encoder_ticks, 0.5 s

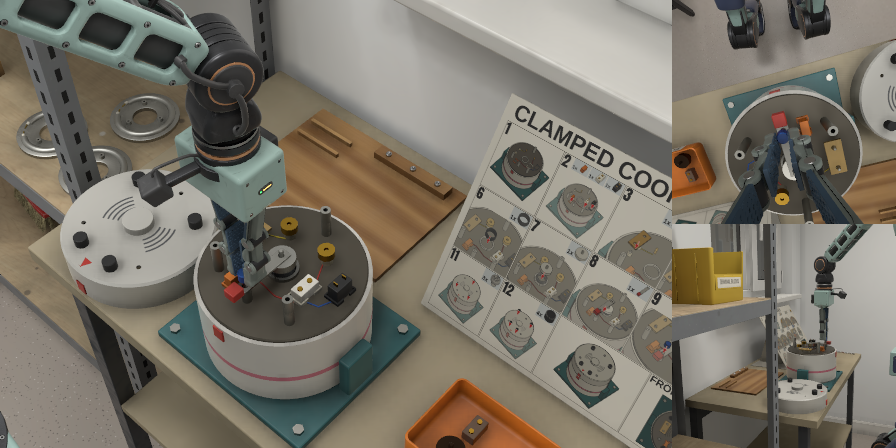R joints -38 12 -44 125 11 47 -19, 397 -16 918, 0 0 -100, -11 99 -1, 13. Torso joints 288. Base. Camera 43 -602 1754, 42 51 -75, 76 -65 -2
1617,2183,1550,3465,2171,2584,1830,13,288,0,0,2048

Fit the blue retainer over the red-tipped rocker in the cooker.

1625,2197,1557,3467,2186,2572,1818,0,288,0,0,2048
